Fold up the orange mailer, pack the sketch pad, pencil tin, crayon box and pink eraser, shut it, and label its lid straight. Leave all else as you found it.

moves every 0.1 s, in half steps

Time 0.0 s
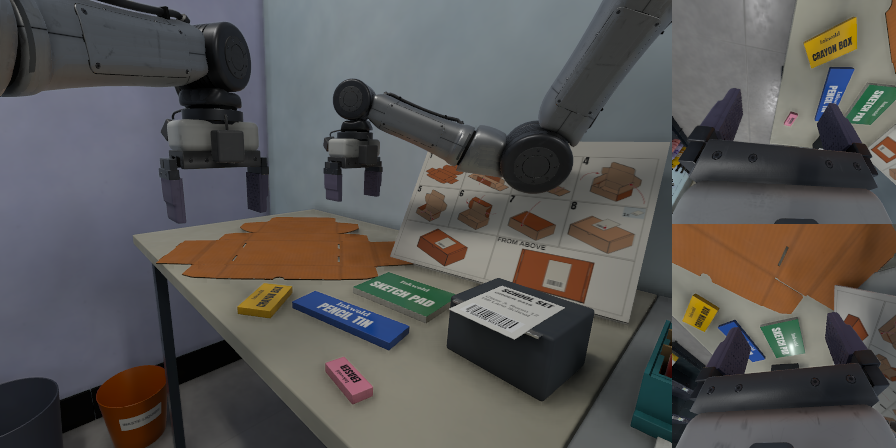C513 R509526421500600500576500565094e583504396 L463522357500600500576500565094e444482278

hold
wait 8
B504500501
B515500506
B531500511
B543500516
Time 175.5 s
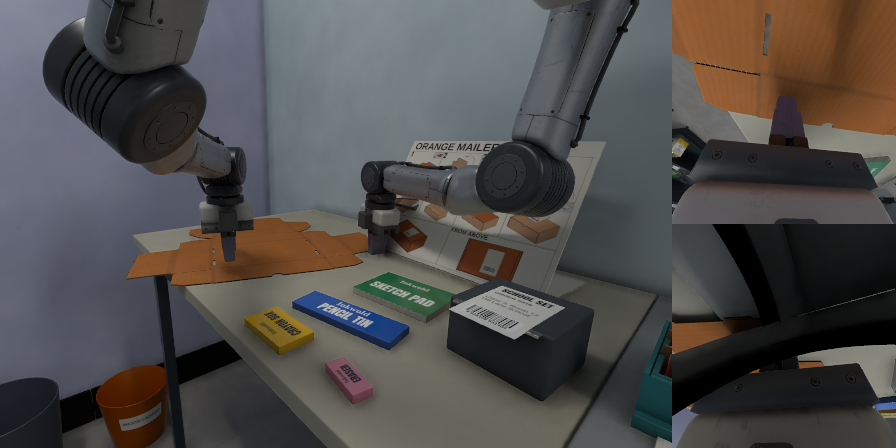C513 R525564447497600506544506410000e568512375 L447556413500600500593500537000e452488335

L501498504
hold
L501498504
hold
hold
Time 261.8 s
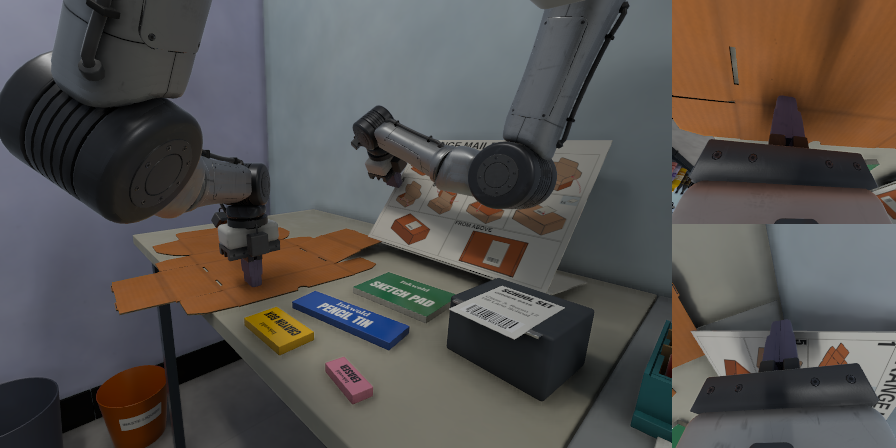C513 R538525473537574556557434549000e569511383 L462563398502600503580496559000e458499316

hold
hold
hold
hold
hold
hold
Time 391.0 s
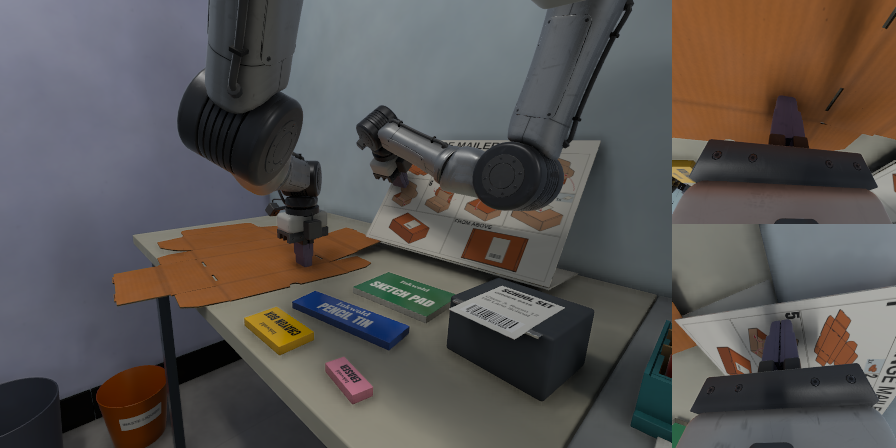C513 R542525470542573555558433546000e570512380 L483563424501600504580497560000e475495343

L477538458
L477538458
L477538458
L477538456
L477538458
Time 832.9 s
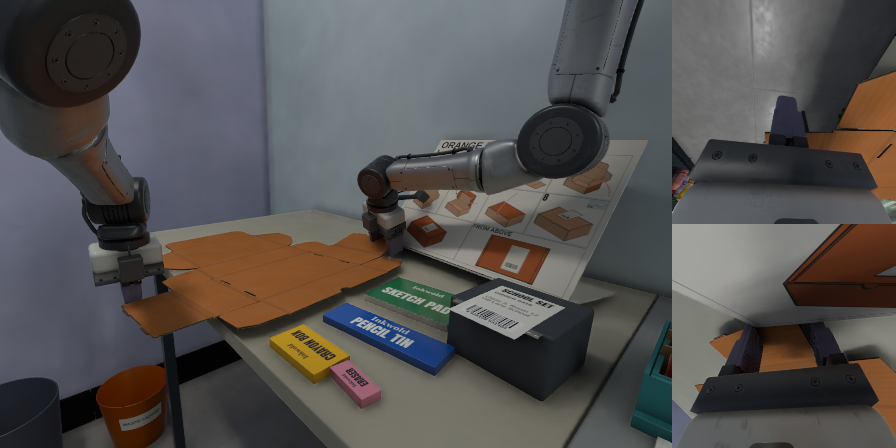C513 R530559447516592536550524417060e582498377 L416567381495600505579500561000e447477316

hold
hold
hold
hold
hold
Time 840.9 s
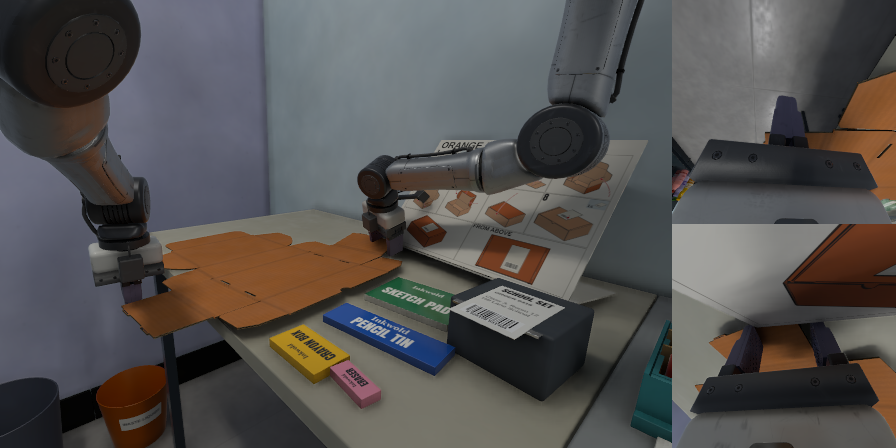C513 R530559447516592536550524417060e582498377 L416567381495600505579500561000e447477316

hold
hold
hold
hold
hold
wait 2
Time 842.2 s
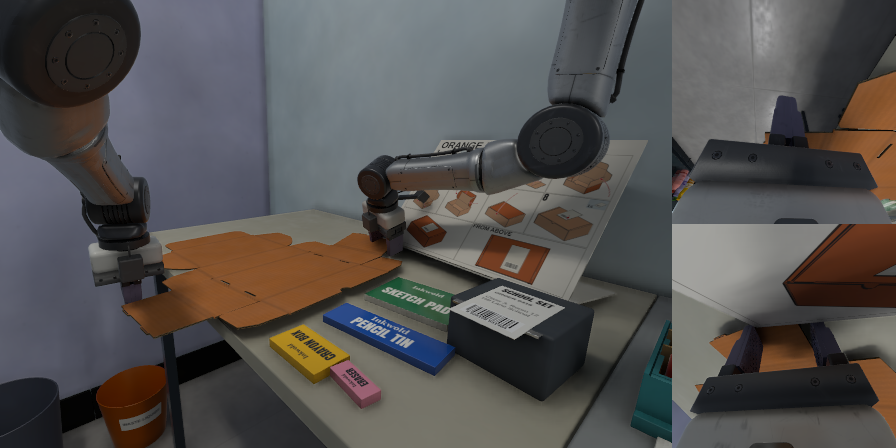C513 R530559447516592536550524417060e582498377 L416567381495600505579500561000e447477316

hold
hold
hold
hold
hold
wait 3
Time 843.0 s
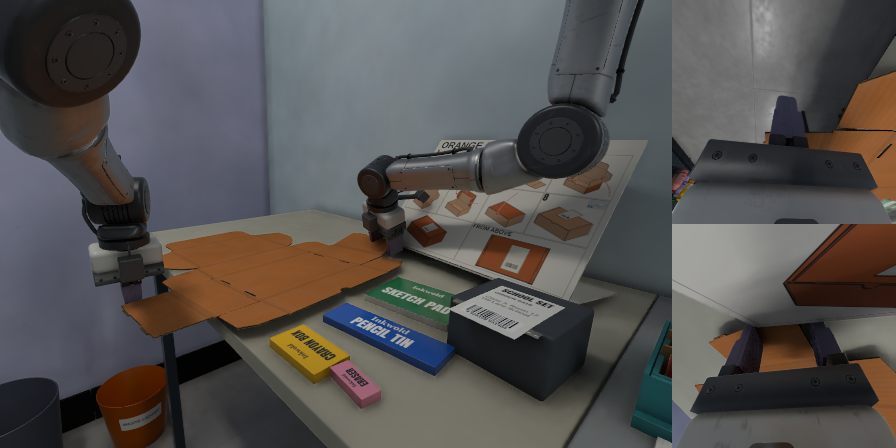C513 R530559447516592536550524417060e582498377 L416567381495600505579500561000e447477316

hold
hold
hold
hold
hold
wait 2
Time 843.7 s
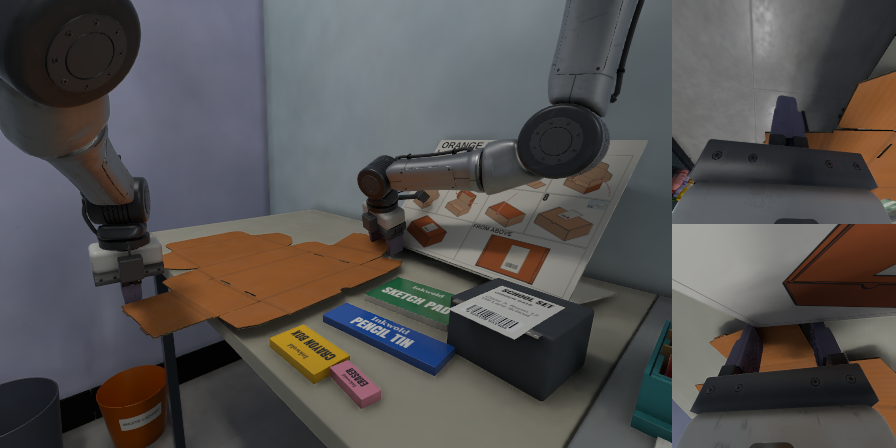C513 R530559447516592536550524417060e582498376 L416567381495600505579500561000e447477316

hold
hold
hold
hold
hold
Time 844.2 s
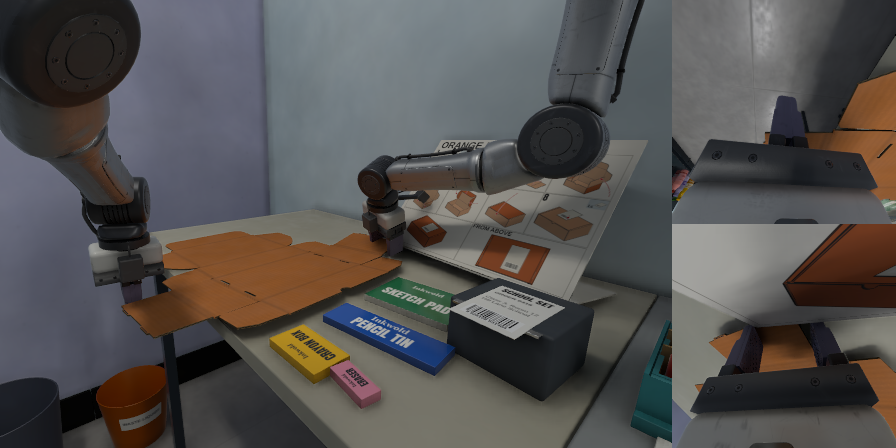C513 R530559447516592536550524417060e582498377 L416567381495600505579500561000e447477316

hold
hold
hold
hold
hold
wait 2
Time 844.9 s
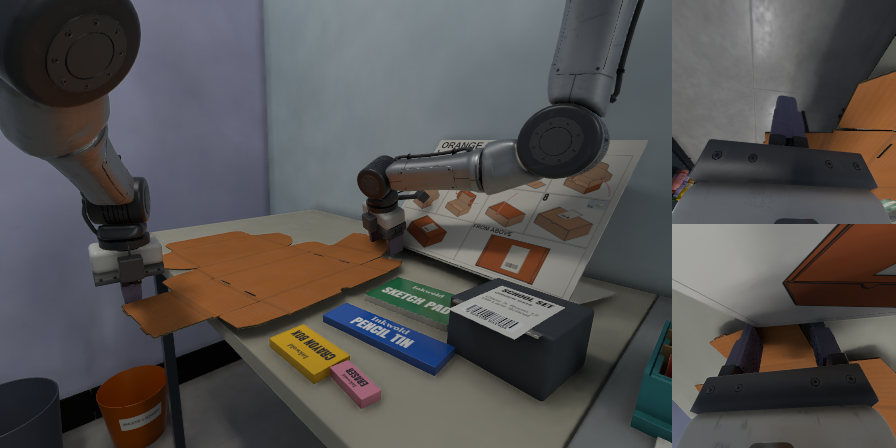C513 R530559447516592536550524417060e582498377 L416567381495600505579500561000e447477316

hold
hold
hold
hold
hold
hold
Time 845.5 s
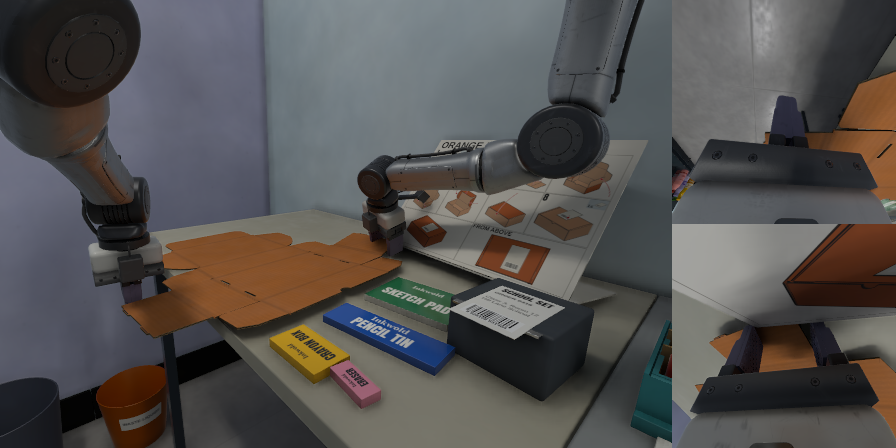C513 R530559447516592536550524417060e582498377 L416567381495600505579500561000e447477316

hold
hold
hold
hold
hold
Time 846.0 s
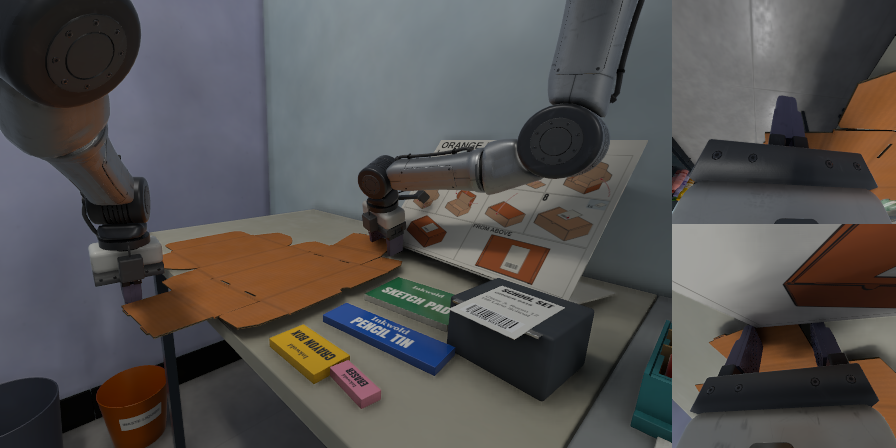C513 R530559447515592536550524417060e582498377 L416567381495600505579500561000e447477316

hold
hold
hold
hold
hold
hold
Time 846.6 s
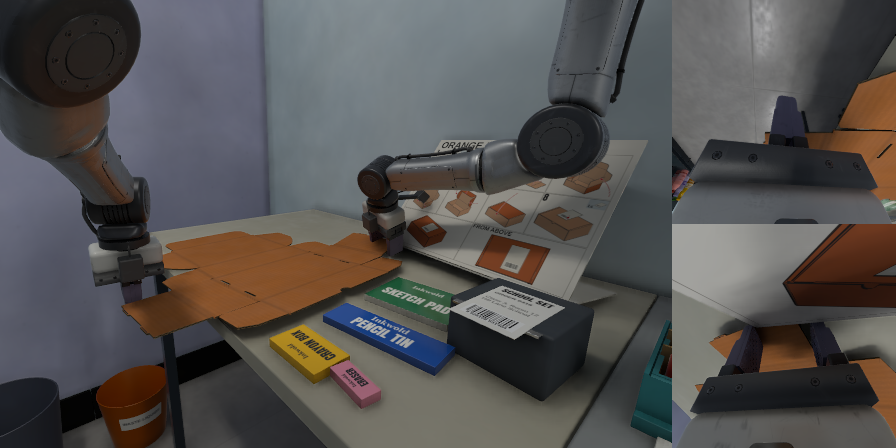C513 R530559447516592536550524417060e582498377 L416567381495600505579500561000e447477316

hold
hold
hold
hold
hold
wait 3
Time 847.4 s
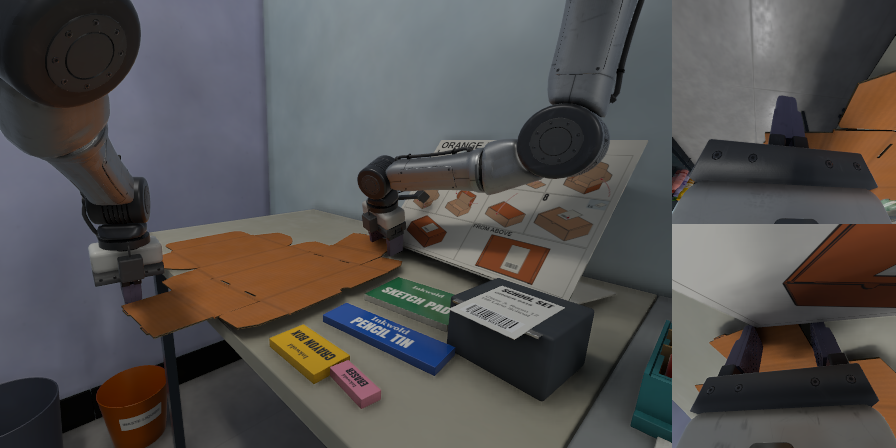C513 R530559447516592536550524417060e582498377 L416567381495600505579500561000e447477316

hold
hold
hold
hold
hold
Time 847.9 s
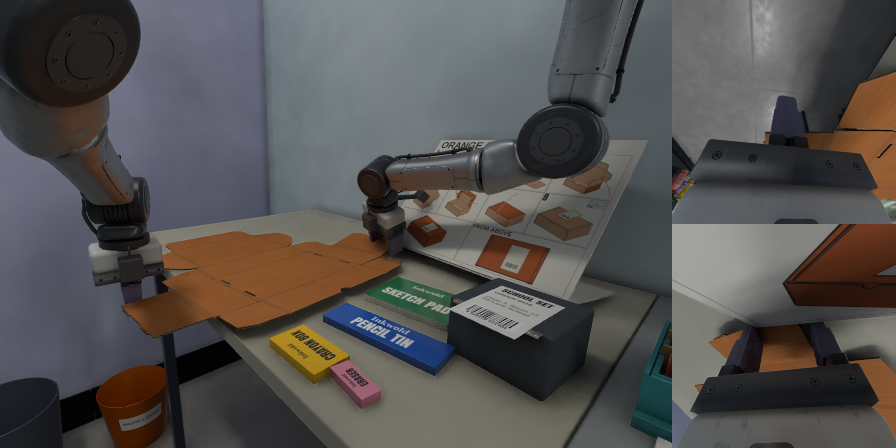C513 R530559447516592536550524417060e582498377 L416567381495600505579500561000e447477316

hold
hold
hold
hold
hold
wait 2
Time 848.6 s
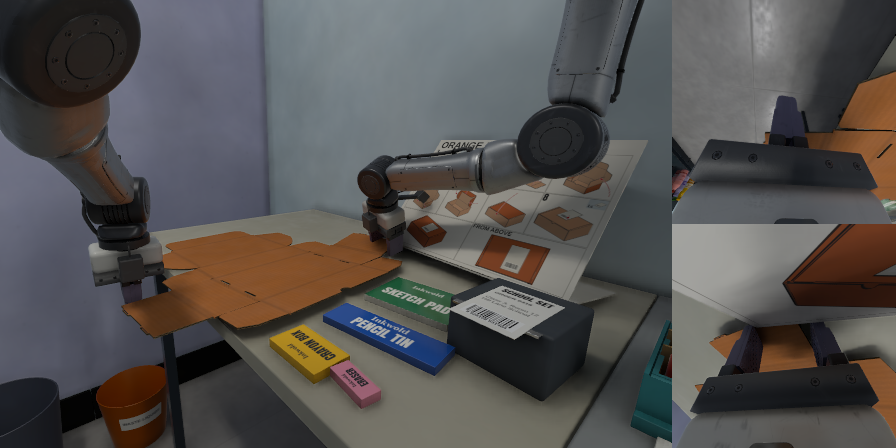C513 R530559447516592536550524417060e582498377 L416567381495600505579500561000e447477316

hold
hold
hold
hold
hold
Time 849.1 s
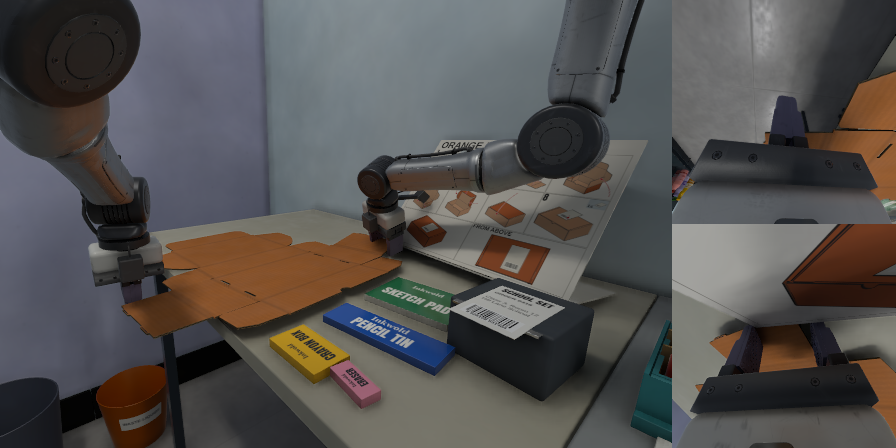C513 R530559447516592536550524417060e582498377 L416567381495600505579500561000e447477316

hold
hold
hold
hold
hold
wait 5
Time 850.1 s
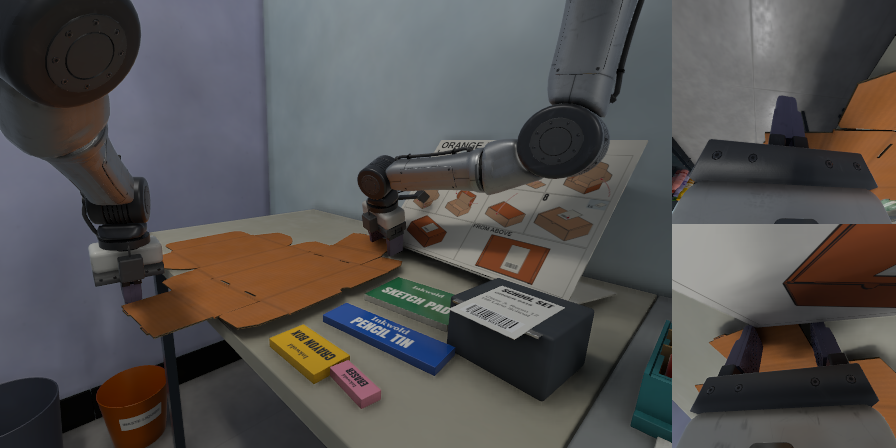C513 R530559447516592536550524417060e582498377 L416567381495600505579500561000e447477316

hold
hold
hold
hold
hold
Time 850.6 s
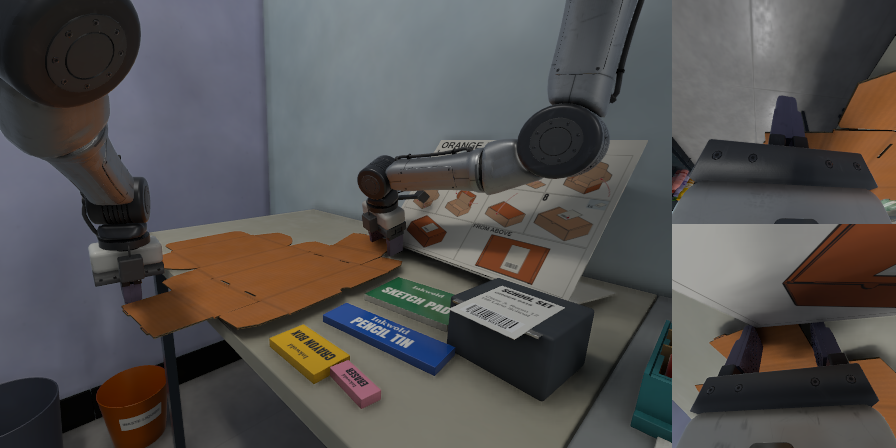C513 R530559447516592536550524417060e582498377 L416567381495600505579500561000e447477316

hold
hold
hold
hold
hold
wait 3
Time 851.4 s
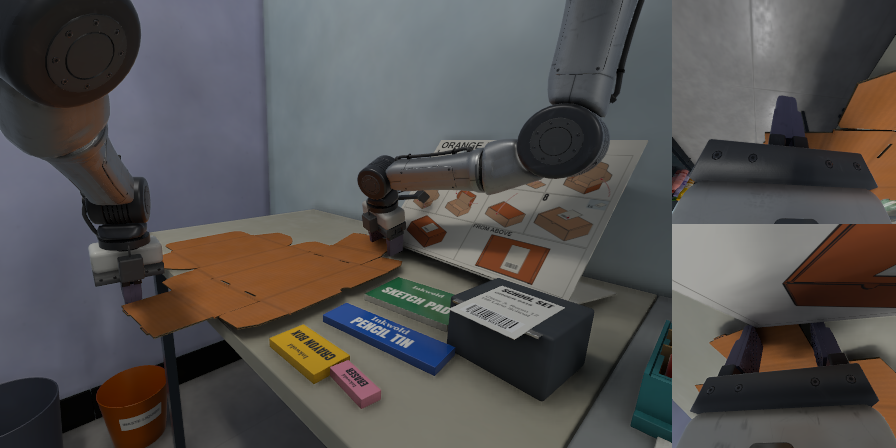C513 R530559447516592536550524417061e582498377 L416567381495600505579500561000e447477316

hold
hold
hold
hold
hold
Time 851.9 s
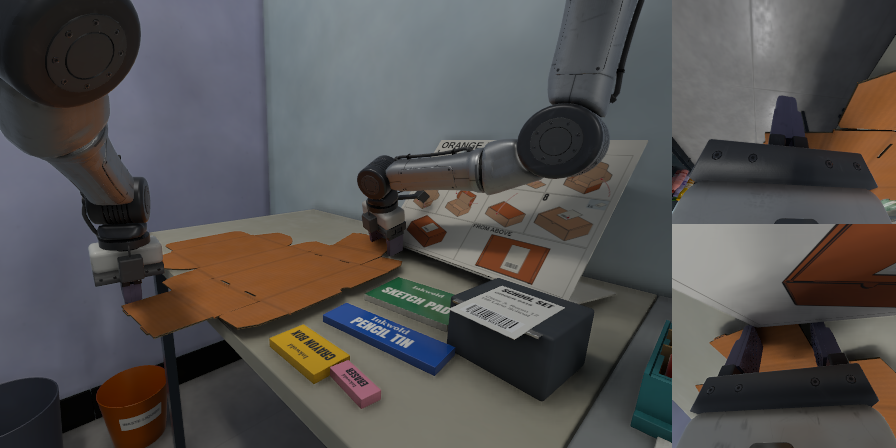C513 R530559447516592537550524417060e582498377 L416567381495600505579500561000e447477316

hold
hold
hold
hold
hold
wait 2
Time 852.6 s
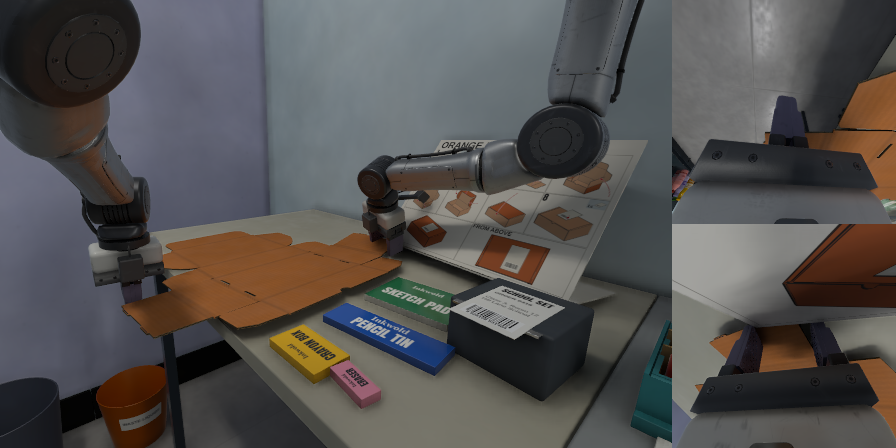C513 R530559447516592536550524417061e582498377 L416567381495600505579500561000e447477316

hold
hold
hold
hold
hold
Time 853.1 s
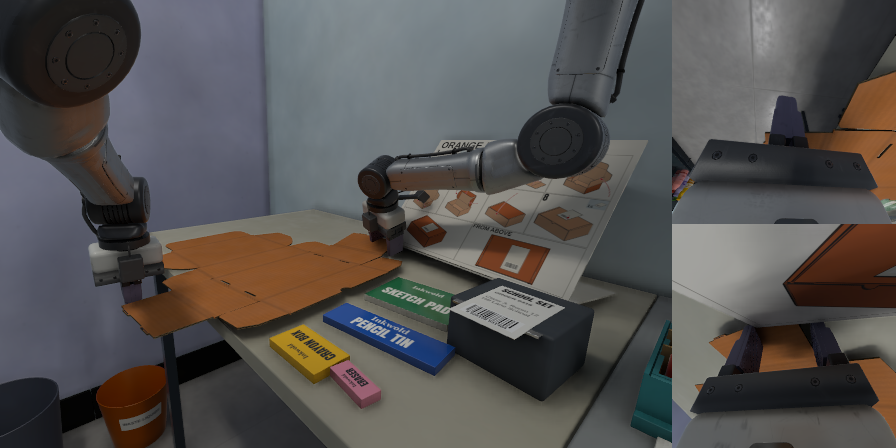C513 R530559447515592536550524417061e582498377 L416567381495600505579500561000e447477316

hold
hold
hold
hold
hold
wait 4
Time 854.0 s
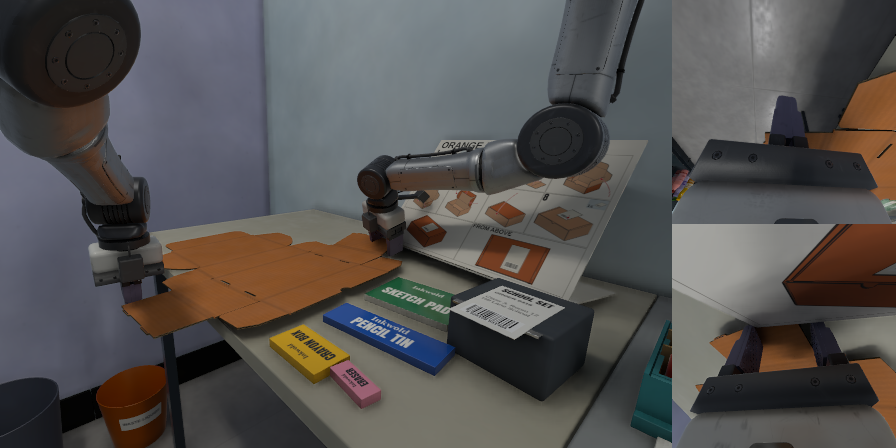C513 R530559447516592537550525417061e582498376 L416567381495600505579500561000e447477316

hold
hold
hold
hold
hold
hold
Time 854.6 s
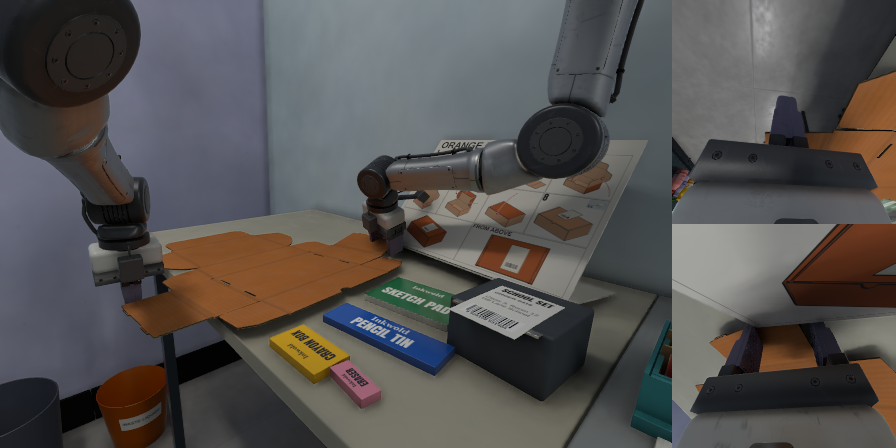C513 R530559447516592536550524417061e582498377 L416567381495600505579500561000e447477316

hold
hold
hold
hold
hold
hold
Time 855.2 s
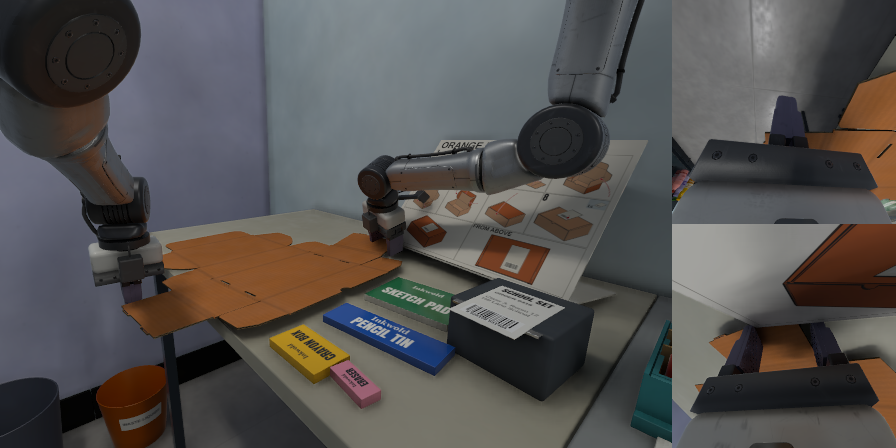C513 R530559447516592536550524417061e582498377 L416567381495600505579500561000e447477316

hold
hold
hold
hold
hold
hold
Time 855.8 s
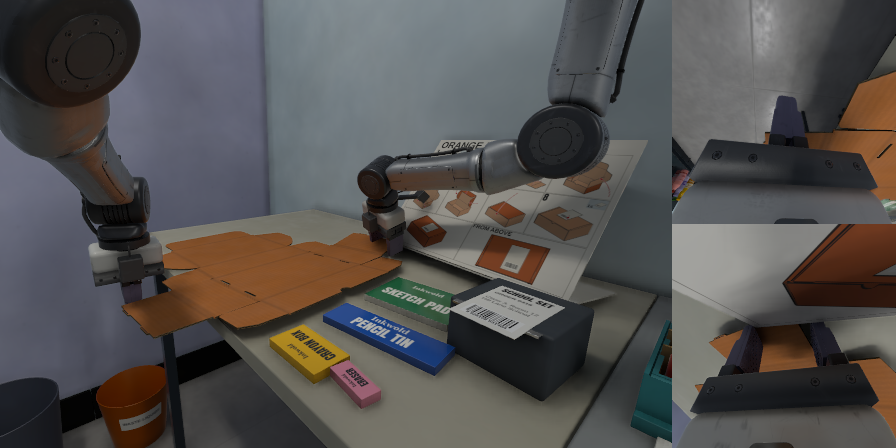C513 R530559447516592536550524417061e582498377 L416567381495600505579500561000e447477316

hold
hold
hold
hold
hold
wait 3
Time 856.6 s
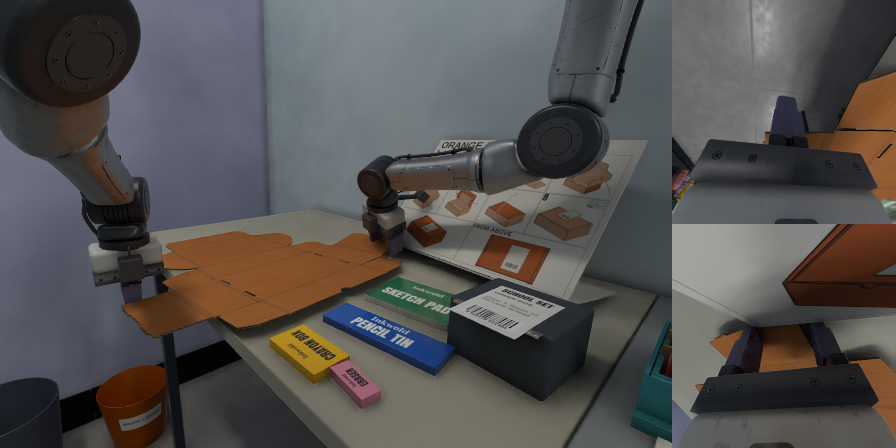C513 R530559447516592537550524417061e582498376 L416567381495600505579500561000e447477316

hold
hold
hold
hold
hold
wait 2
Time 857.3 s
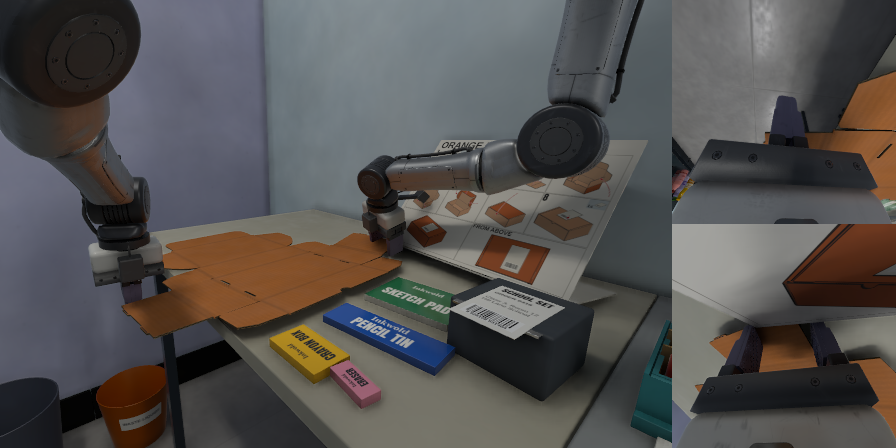C513 R530559447516592536550524417061e582498377 L416567381495600505579500561000e447477316

hold
hold
hold
hold
hold
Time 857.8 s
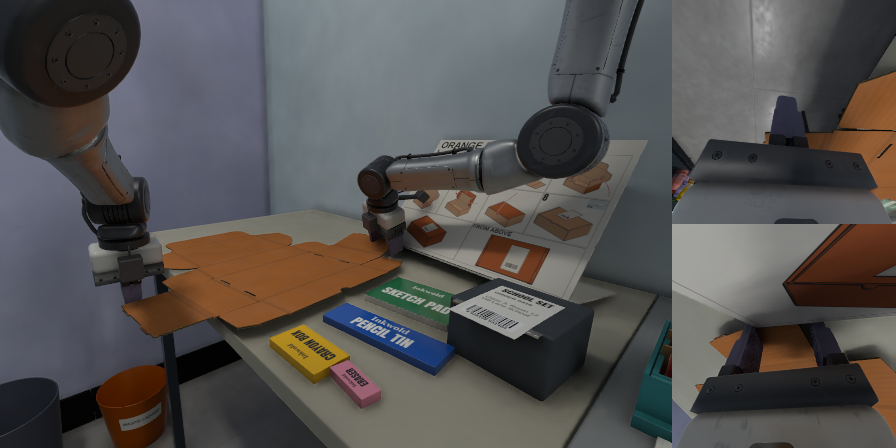C513 R530559447516592536550524417061e582498377 L416567381495600505579500561000e447477316

hold
hold
hold
hold
hold
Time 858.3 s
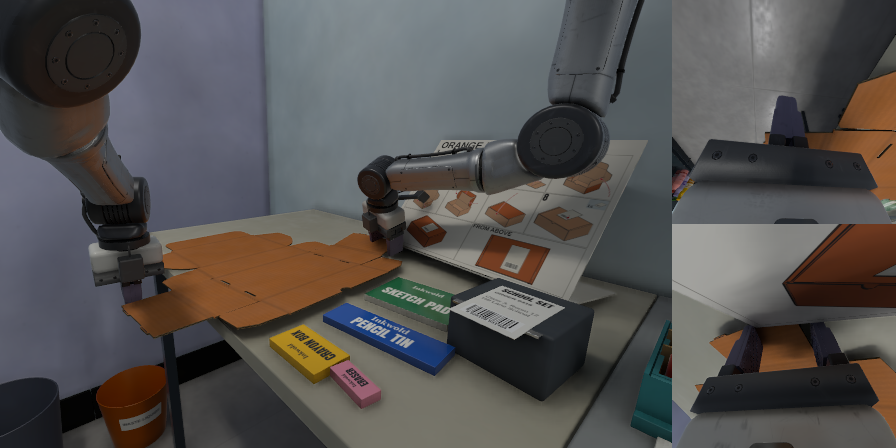C513 R530559447516592536550524417061e582498377 L416567381495600505579500561000e447477316

hold
hold
hold
hold
hold
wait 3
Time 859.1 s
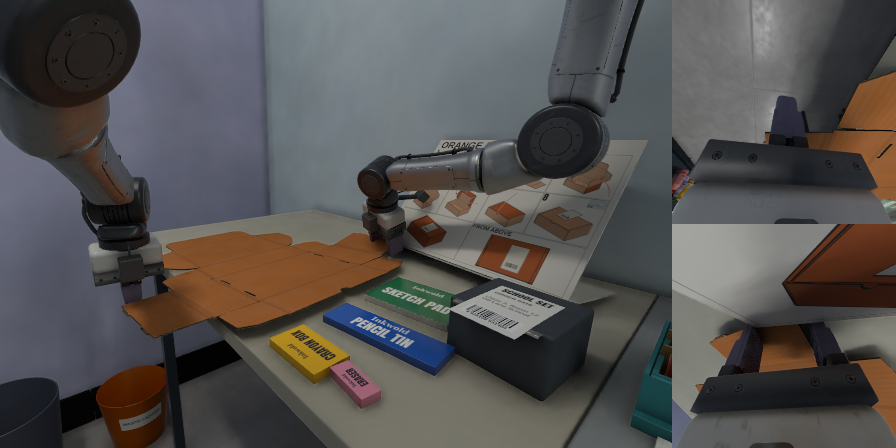C513 R530559447516592537550524417061e582498377 L416567381495600505579500561000e447477316

hold
hold
hold
hold
hold
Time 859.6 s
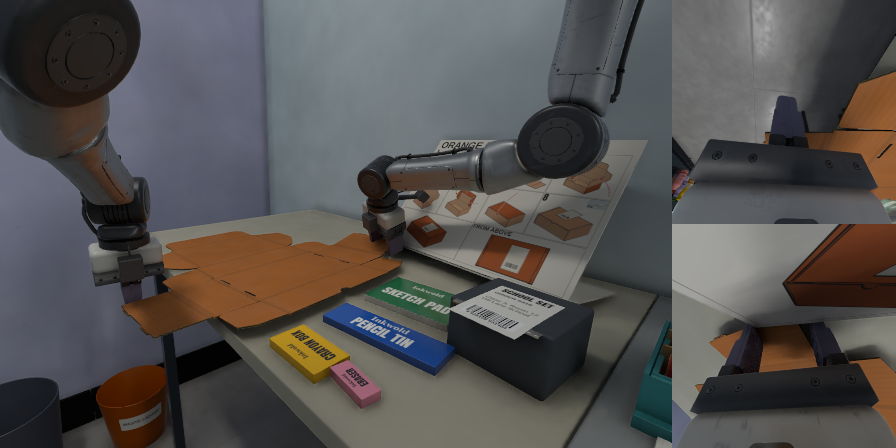C513 R530559447516592536550524417061e582498377 L416567381495600505579500561000e447477316

hold
hold
hold
hold
hold
hold
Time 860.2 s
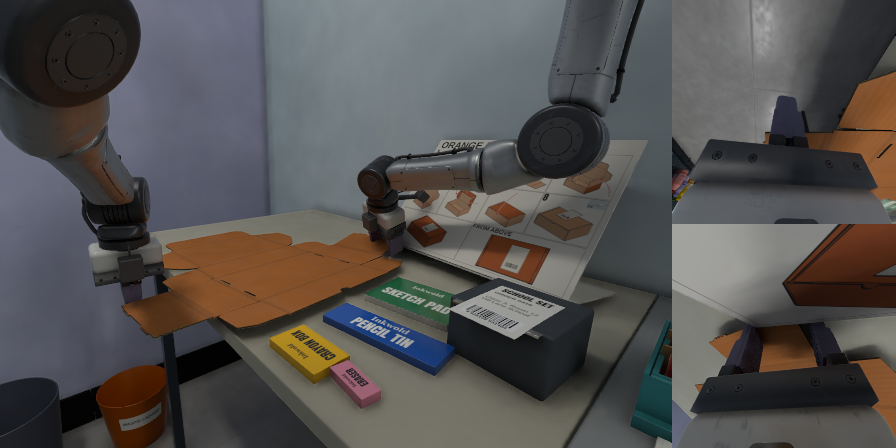C513 R530559447516592536550524417061e582498377 L416567381495600505579500561000e447477316

hold
hold
hold
hold
hold
hold
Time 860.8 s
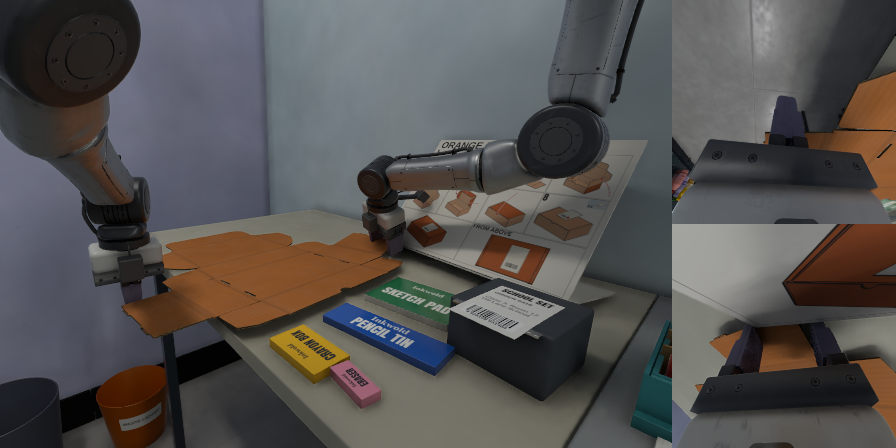C513 R530559447516592537550524417061e582498377 L416567381495600505579500561000e447477316

hold
hold
hold
hold
hold
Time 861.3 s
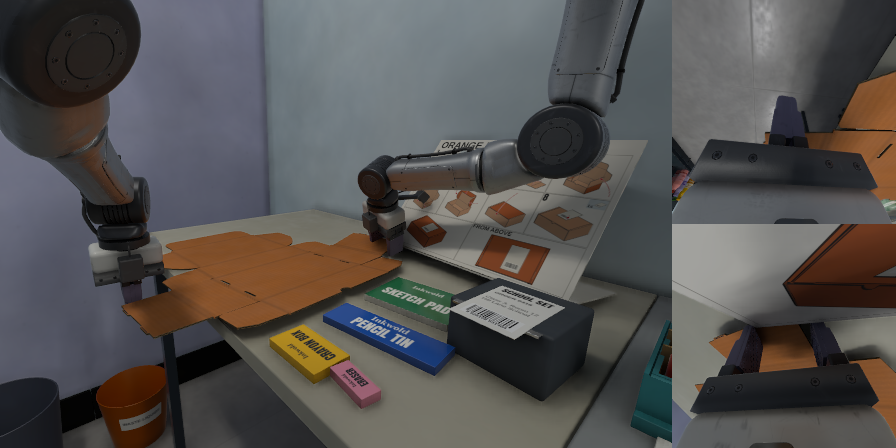C513 R530559447516592536550524417061e582498377 L416567381495600505579500561000e447477316

hold
hold
hold
hold
hold
hold
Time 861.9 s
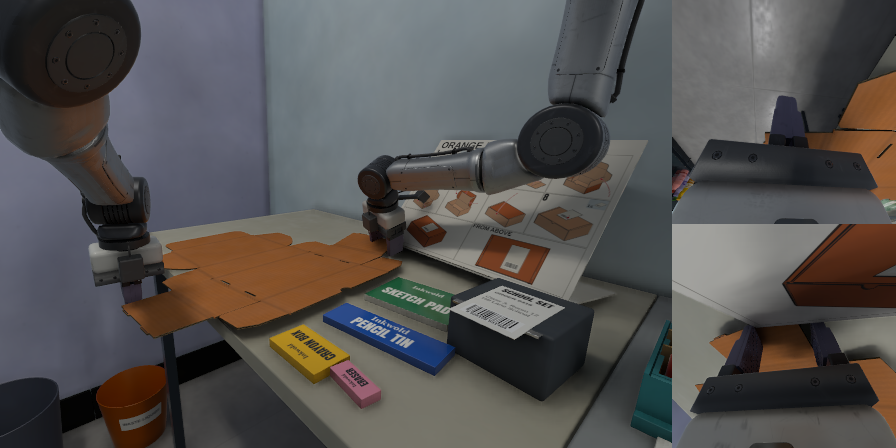C513 R530559447516592536550524417061e582498377 L416567381495600505579500561000e447477316

hold
hold
hold
hold
hold
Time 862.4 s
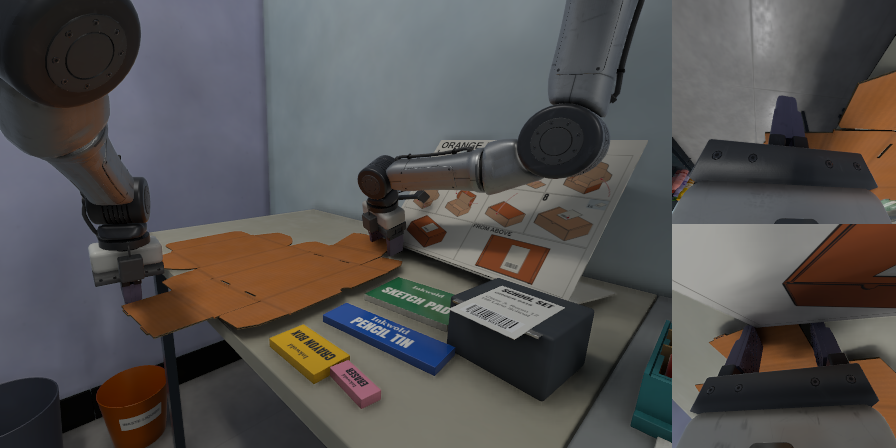C513 R530559447516592536550524417061e582498377 L416567381495600505579500561000e447477316

hold
hold
hold
hold
hold
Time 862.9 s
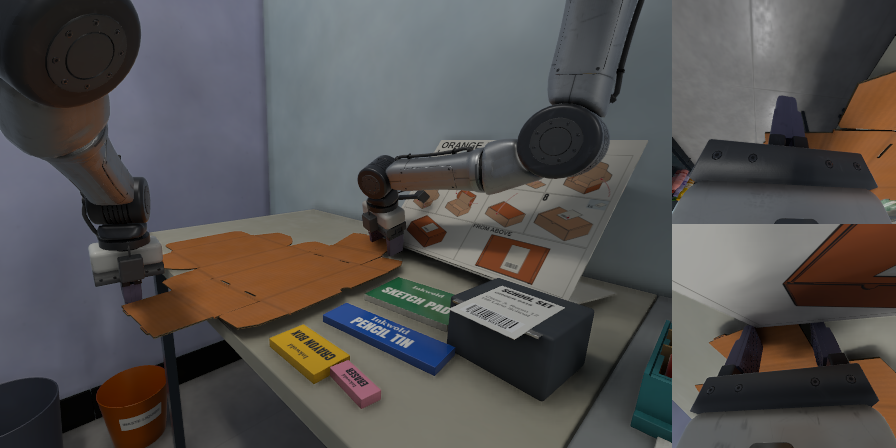C513 R530559447516592536550524417061e582498377 L416567381495600505579500561000e447477316

hold
hold
hold
hold
hold
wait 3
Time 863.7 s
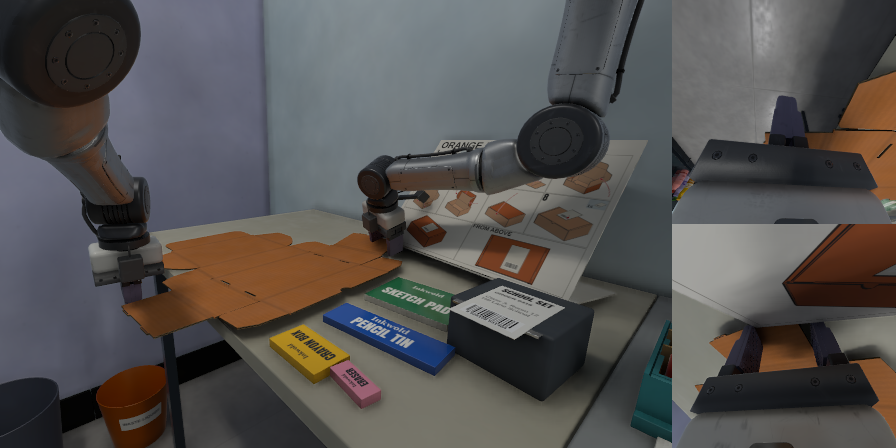C513 R530559447516592536550524417061e582498377 L416567381495600505579500561000e447477316

hold
hold
hold
hold
hold
hold
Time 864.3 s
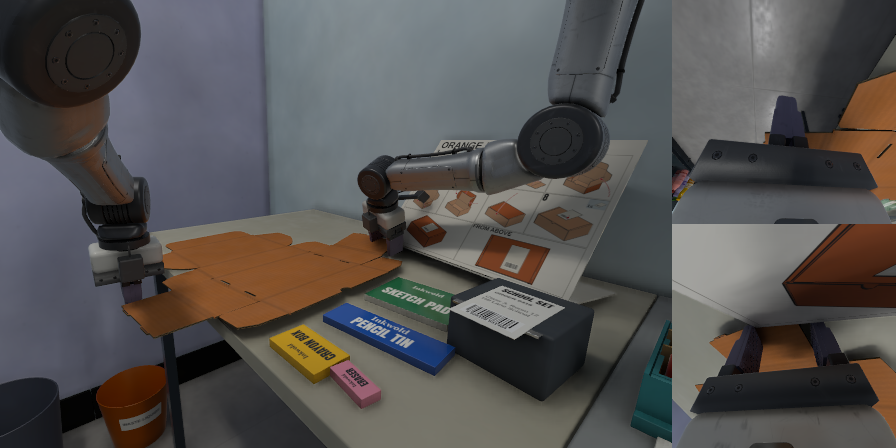C513 R530559447516592536550524417061e582498377 L416567381495600505579500561000e447477316

hold
hold
hold
hold
hold
hold
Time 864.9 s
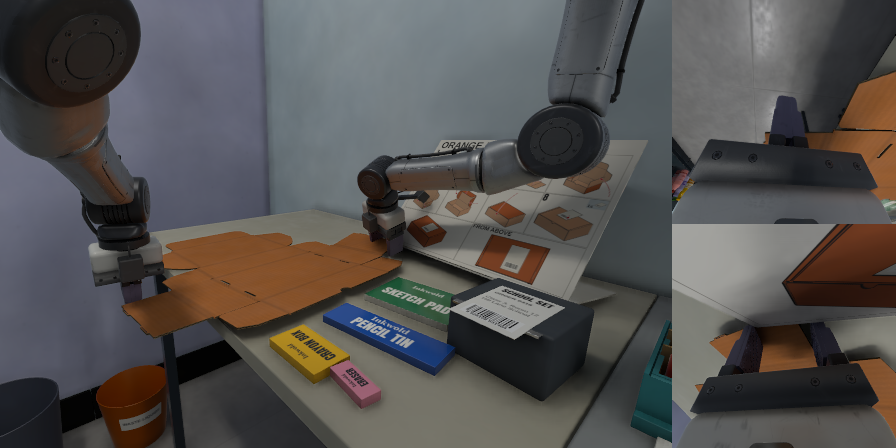C513 R530559447516592536550524417061e582498376 L416567381495600505579500561000e447477316

hold
hold
hold
hold
hold
hold
